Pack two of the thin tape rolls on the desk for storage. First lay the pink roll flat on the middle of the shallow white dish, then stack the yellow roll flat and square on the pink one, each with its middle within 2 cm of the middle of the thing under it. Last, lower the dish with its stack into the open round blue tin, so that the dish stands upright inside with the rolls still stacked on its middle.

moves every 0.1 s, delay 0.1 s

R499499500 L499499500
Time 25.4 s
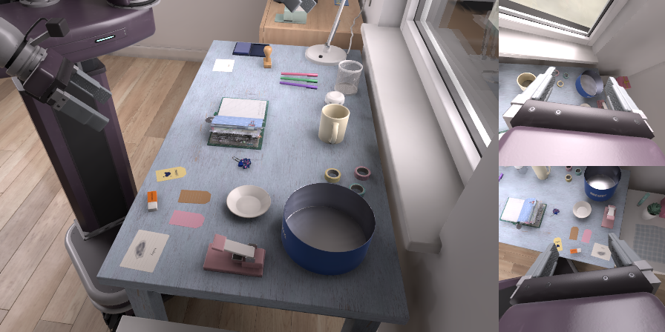C542 R434600399567573509521492403094e380492410 L531573458566552446456468416094e457484493

L500503499501500500500
L502509498503501501494
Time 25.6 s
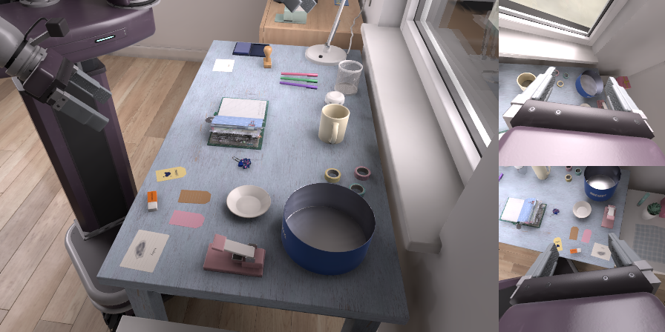C542 R434600399567573509521492403094e380492410 L531573458566552446456468416094e457484493

L507519496505502503500
L512531493508503504495
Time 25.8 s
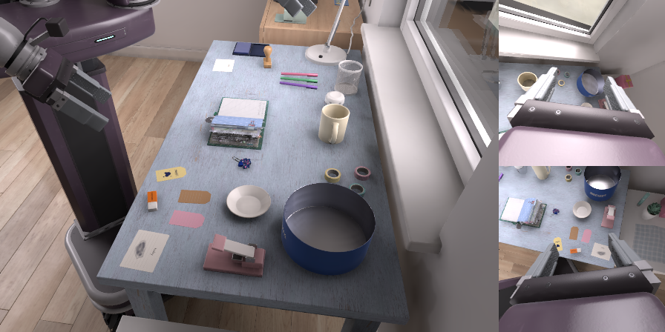C542 R434600399567573509521492403094e380492410 L532576457565554447456470415088e458484492

L516541491512503505500
L518546490514504506495
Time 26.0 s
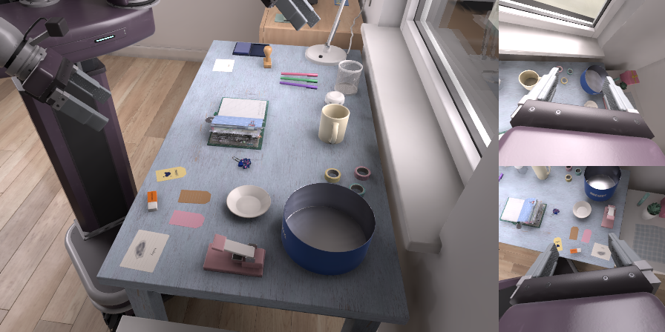C542 R434600399567573509521492403094e380492410 L535584456561560449455474415083e464487491

L517548489514504507500
L517548489513504506495
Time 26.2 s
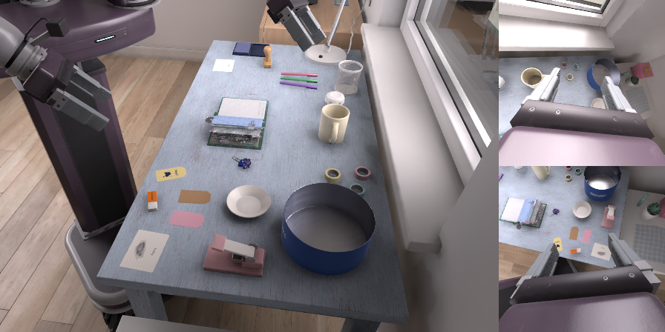C542 R434600399567573509521492403094e380492410 L539594453557568454453481414078e471492488

L518548490513502506500
L518547490512500505495
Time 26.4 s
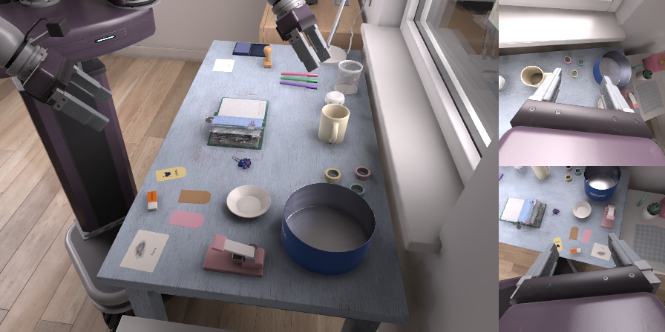C542 R434600399567573509521492403094e380492410 L543605451552575459451487414073e479499484

L519547490509497503500
L520546490507494502495
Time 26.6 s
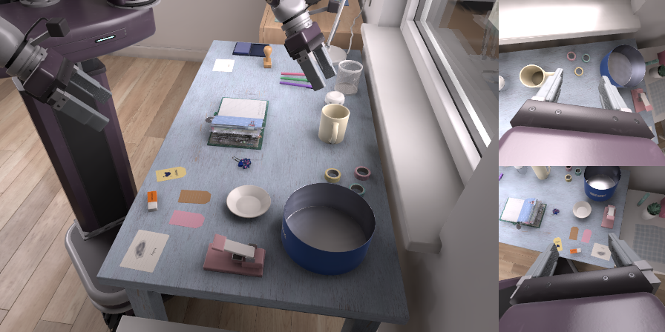C542 R434600399567573509521492403094e380492410 L548615448549580466452492413068e485506479

L516536492505493501500
L509521495502494499500
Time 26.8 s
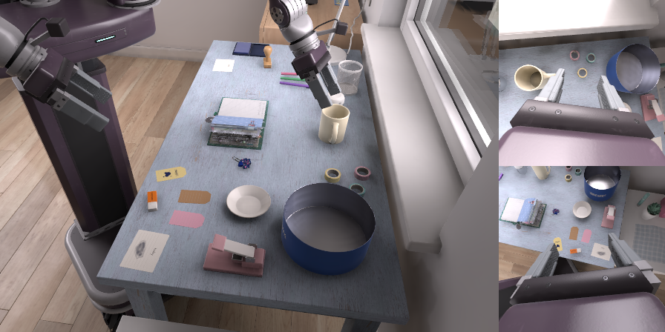C542 R434600399567573509521492403094e380492410 L552625446549582472456495410063e490515475

L504511498501496498500
L503508499500496499500
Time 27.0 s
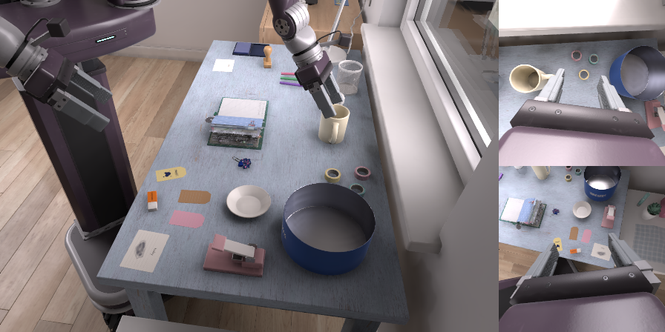C542 R434600399567574509521492403094e380492410 L554629445551582475460497409063e491521473

L505509498500496499500
L507510497501497499500
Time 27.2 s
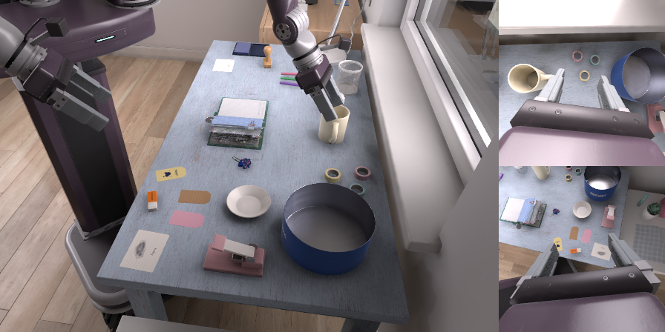C542 R434600399567573509521492403094e380492410 L555631445552582476462497407063e491524472

L505510497500497499500
L505510497500497499500
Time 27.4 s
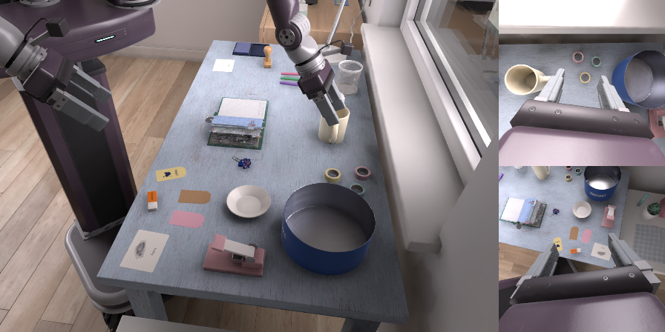C542 R434600399567573509521492403094e380492410 L557634444552582478464498407063e492527471

L503511498501496499495
L509521496501492498500
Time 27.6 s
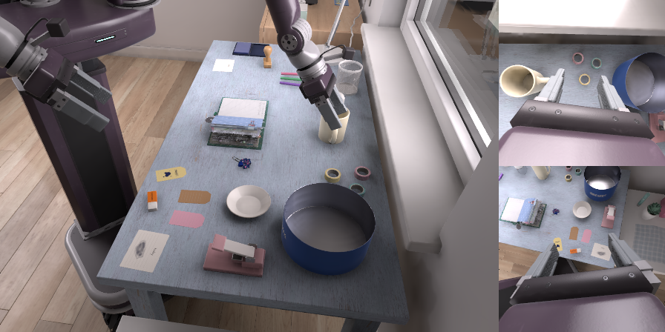C542 R434600399567573509521492403094e380492410 L558637444553582478466497406063e491530471

Re500501499 L517533493502488495500
L522537493503487492497
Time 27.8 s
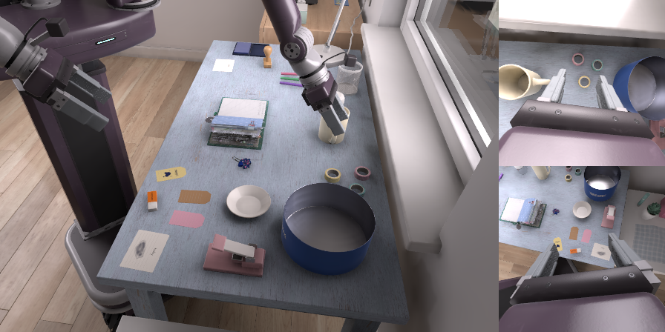C542 R434601399567573509521492403094e380492411 L560643443554582478470494405058e491537471

L525532492505487488500e525534490
L522531493507489486500e524534489
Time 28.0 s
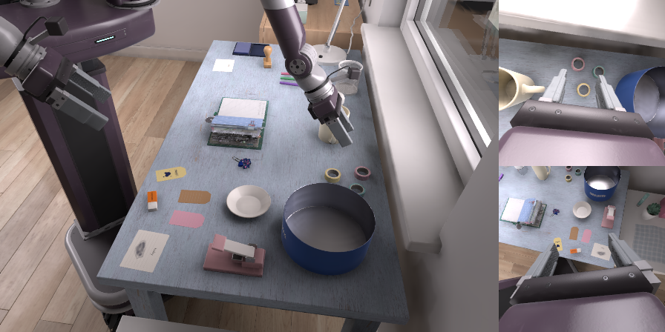C542 R434600399567573509521492403094e380492410 L566650441558579478475491404055e495545469

Re499502502 L521523494508490483500e517533492
L517516495509492483500e506534498
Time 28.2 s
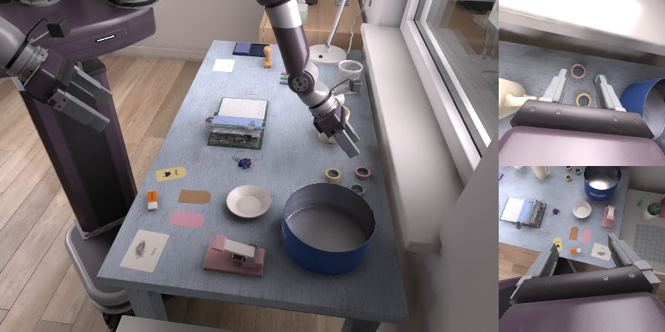C542 R434600399567573509521492403094e381492409 L571657440564573477478489403055e501552467

Re498501502 L510508496511493487500e499525501
L505501497e495514503
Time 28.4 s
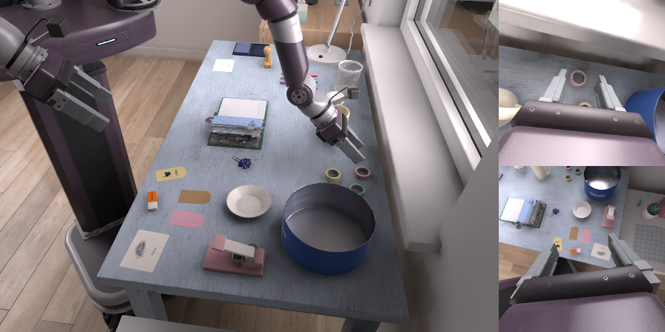C542 R434600399567573509521492403094e380492411 L575661440571567477479488403055e504559465

Re503500497 L504499496e496509502
L501501497513494495500e495508502
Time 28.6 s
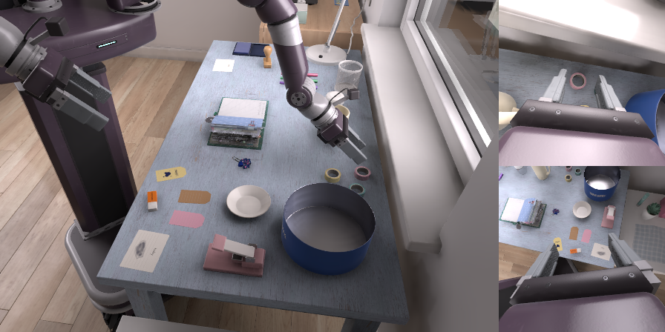C542 R434600399567573509521492403094e379492411 L576661439572565476479488403055e504560465

L501497497e495504502
Le495505502
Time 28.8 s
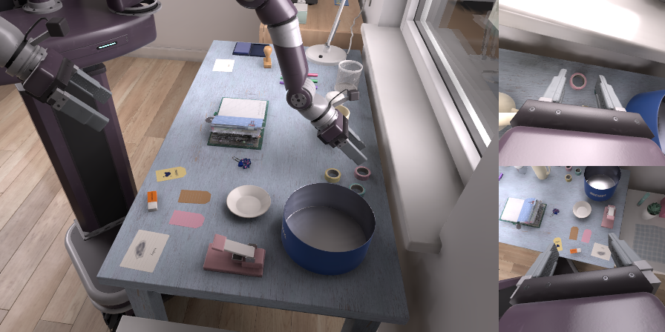C542 R434600399567574509521492403094e380492410 L576661439572565476479488403055e504561465

Le495505502
Le495505502
Le495505502
Le495505502
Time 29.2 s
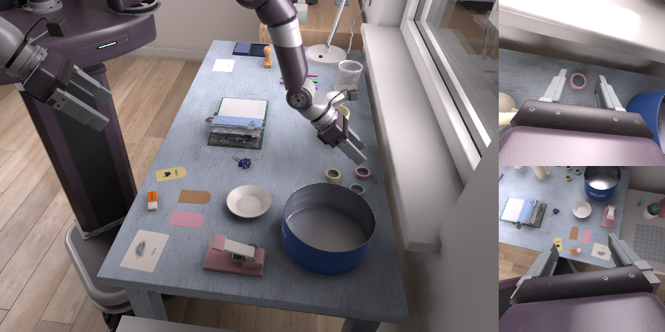C542 R434600399567573509521492403094e380492410 L576661439572565476479488403055e504561465

Le495505502
Le499502500
Le499502500
L499499500500501500500
L500500499501503501500
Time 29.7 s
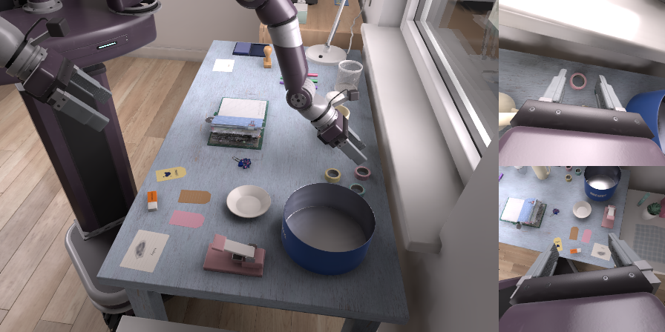C542 R434600399567573509521492403094e380492410 L576661439572565476479488403055e504561465

L501502499502505501500
L502504499504509502500
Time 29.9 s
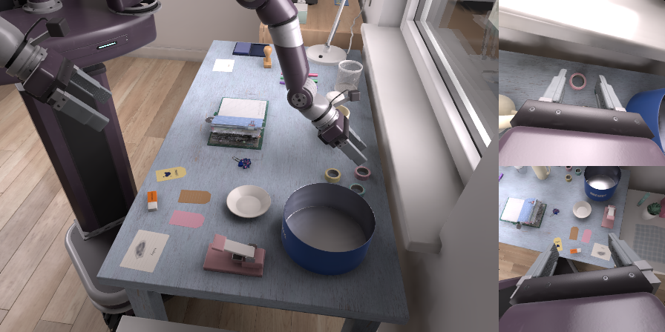C542 R434600399567573509521492403094e380492410 L576661439571565475476489404055e504562466

L504506498506512503500
L505507497507513503500
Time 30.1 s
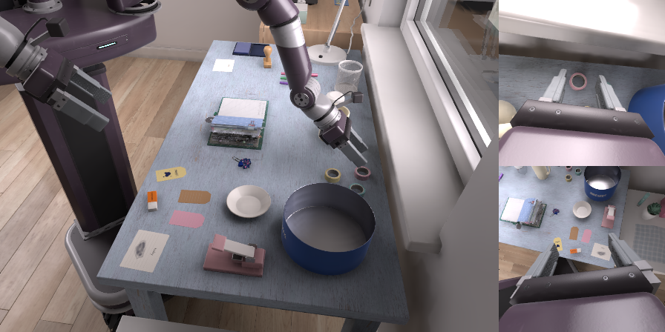C542 R434600399567573509521492403094e380492410 L577662439568568472469491405055e505563467

L504507497507513503500
L503506498506513503500
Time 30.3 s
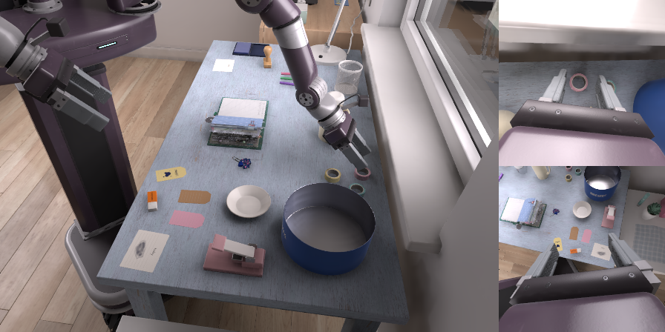C542 R434600399567573509521492403094e380492410 L578665438563571469460496408055e505565468

L502505499505511503500
L502502500503506502500
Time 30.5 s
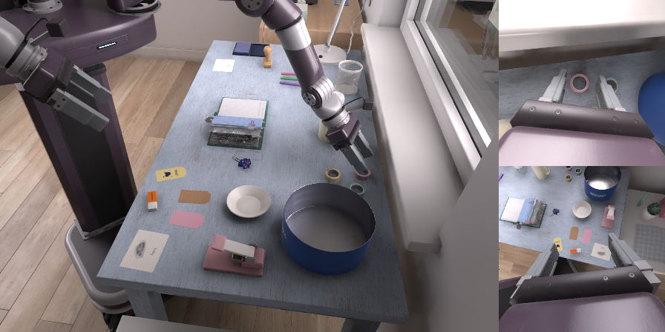C542 R434600399567573509521492403094e380492410 L579666437559574467452498412055e506567470

L500500500502503501500
hold
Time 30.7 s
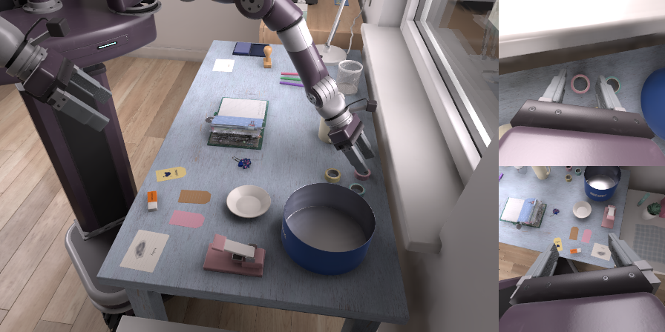C542 R434600399567573509521492403094e380492410 L580667437556575466449499414055e506569471

hold
hold
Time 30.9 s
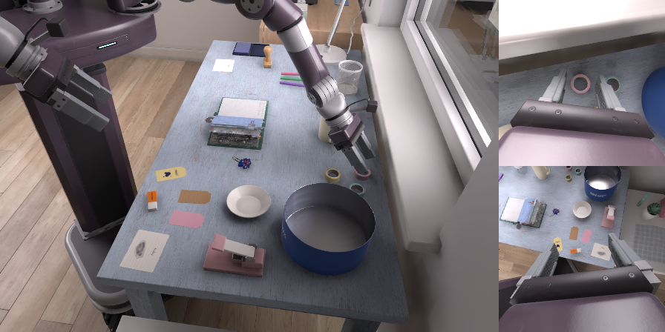C542 R434600399567573509521492403094e380492410 L580667437556576466448500414055e506569471

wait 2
L498498500
L497497500
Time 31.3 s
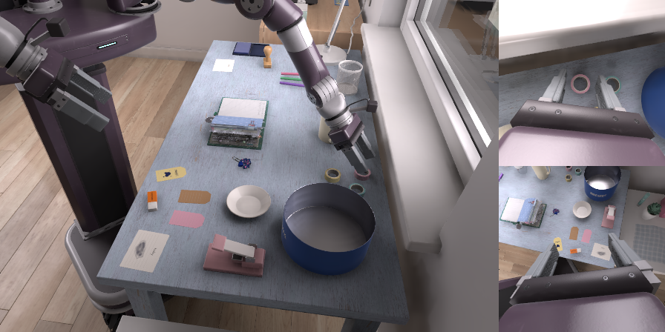C542 R434600399567573509521492403094e380492410 L580667437556576466448500414055e506569471

hold
hold
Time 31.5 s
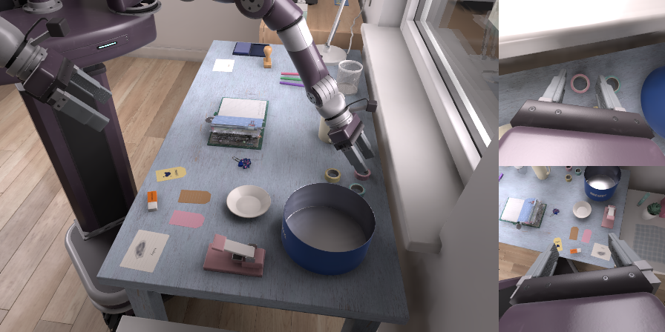C542 R434600399567573509521492403094e380492410 L580667437556576466448500414055e506569471

hold
Re506498493 L500505500
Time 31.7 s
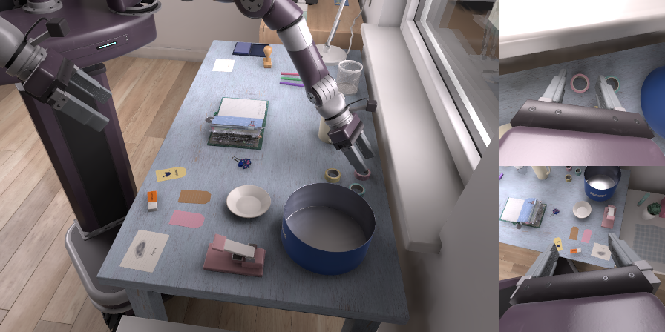C542 R434600399567573509521492403094e380492410 L580667437556576466448500414055e506568471

L500511499
L501514498
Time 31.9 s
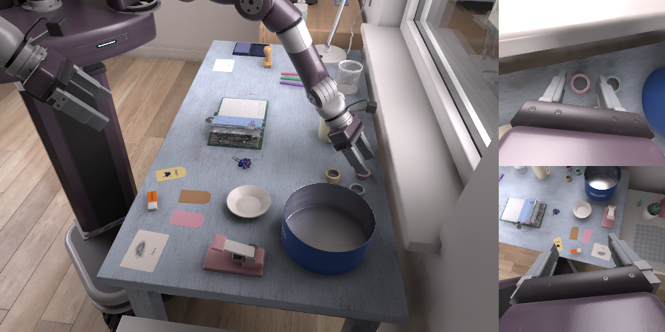C542 R434600399567573509521492403094e381492409 L580668437556576466448500414055e505570471

L500514498
L500507499500500499500
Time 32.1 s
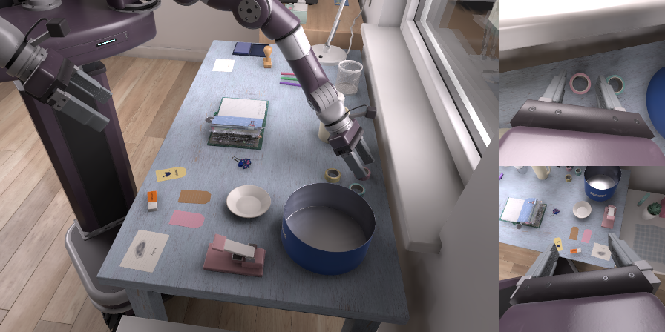C542 R434600399567573509521492403094e382491409 L580672436556576466448500414055e504574471

hold
hold
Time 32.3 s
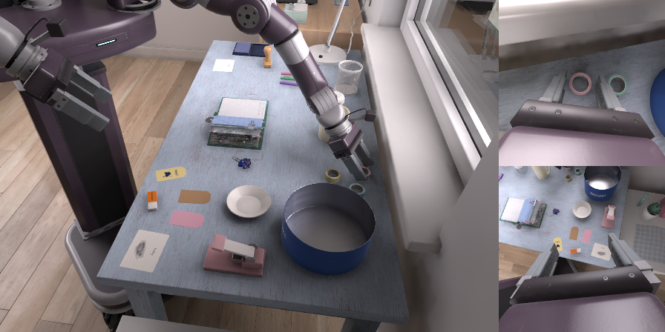C542 R434600399567573509521492403094e381491409 L580673436556576466448500414055e504577471

L499499500500500500480
hold
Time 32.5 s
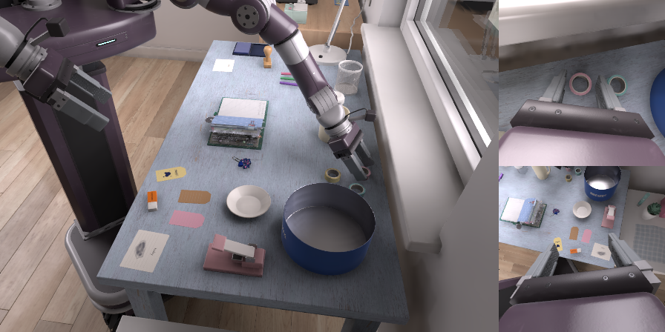C542 R434600399567573509521492403094e381491409 L580673436556575466448500414054e504578471

hold
hold
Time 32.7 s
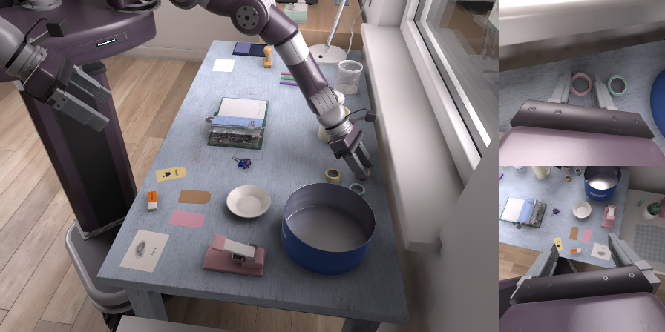C542 R434600399567573509521492403094e381491409 L580673436556576466448500414038e503578471

hold
L498498500500500500496
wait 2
L497493501
L494486502
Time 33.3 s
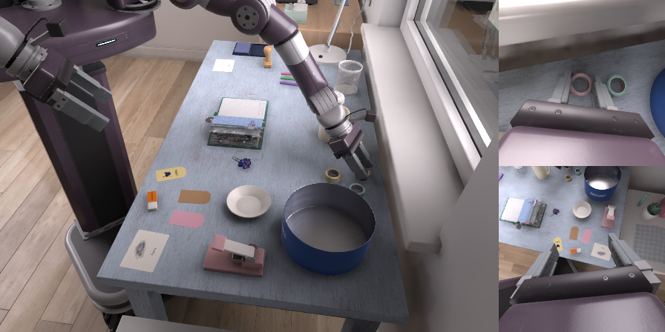C542 R434600399567573509521492403094e381491409 L580673436556576466448500414038e503578471

L488476502500502500500
L479469501500504500500
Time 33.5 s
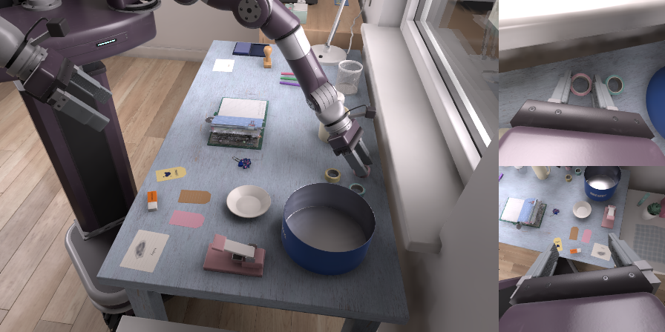C542 R434600399567573509521492403094e381491409 L579670437556575466448500415038e504574471

L465474494500510500500
L453485487500515500500
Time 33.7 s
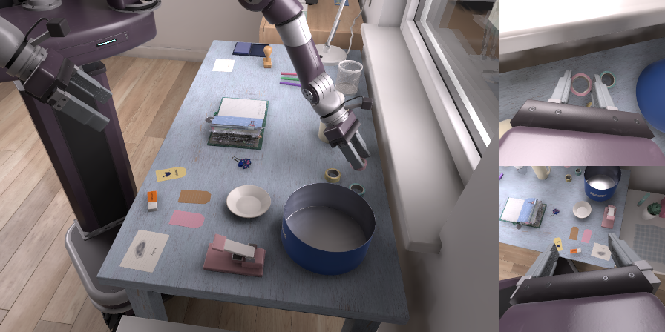C542 R434600399567573509521492403094e381491409 L575663437556575464445500417038e506564470

L448494482500518501500
L447498480500519501500
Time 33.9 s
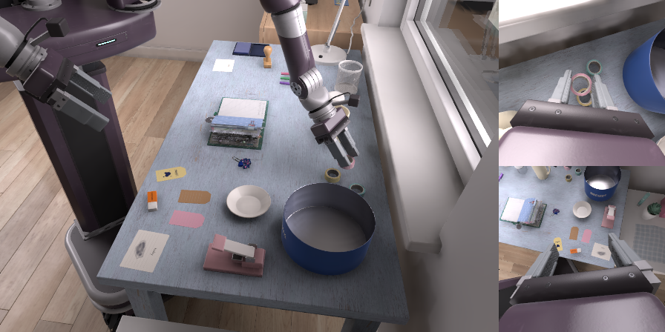C542 R434600399567573509521492403094e381491409 L564661433551575458436501423038e506557469

L447501479500520501500
L447501480500520501500
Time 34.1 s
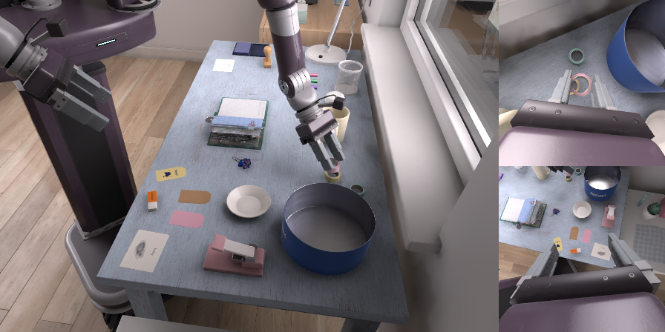C542 R434600399567573509521492403094e381491409 L554661429545575452426501433038e505553467

L455500483499517501500
Re501500500 L462499486499514501500e492498494
